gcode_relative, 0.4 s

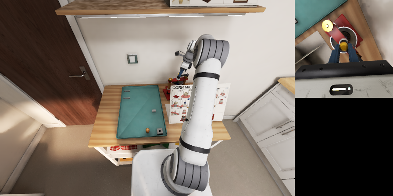R 705 -141 1092, 7 16 -98, 91 -42 0, 21. Base. Head -2 50. Camera 1 147 1637, 65 -2 -76, -4 -100 0

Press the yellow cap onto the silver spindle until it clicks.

G91 G1 X0.5 Y0.3 Z-4.0 A-0.4 B0.1 C0.0 S35.0
